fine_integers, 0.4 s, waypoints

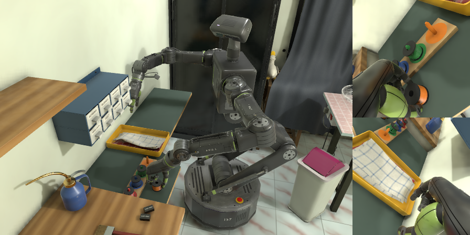R 540 42 852, 13 -4 -99, 29 96 0, 36, tips 15 12 124, 15 82 125, 6 44 74, -10 40 66, -21 39 60. L 409 504 748, 7 15 -99, -92 38 0, 23, tips 15 -21 125, 15 -73 126, 7 -44 74, -10 -40 66, -21 -39 59. Base. Camera 352 1298 1574, -3 -85 -53, -100 3 0
54011,4246,85157,4473,29708,-247,3626,1450,1162,12448,1503,8210,12509,635,4366,7410,-990,4010,6597,-2147,3920,5953,40910,50422,74771,-16677,24923,1362,2295,1473,-2061,12481,1481,-7338,12554,671,-4374,7403,-984,-3992,6597,-2150,-3928,5920,0,0,0

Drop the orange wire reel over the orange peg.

54045,4257,85136,4474,29706,-247,3607,1455,1162,12449,1505,8229,12510,633,4363,7415,-996,4008,6546,-2076,3930,5886,40937,50460,74981,-16681,24918,1353,683,1588,-3543,12136,1687,-5708,12220,675,-4382,6923,-981,-3993,6122,-2042,-4030,5491,-3,-4,-1
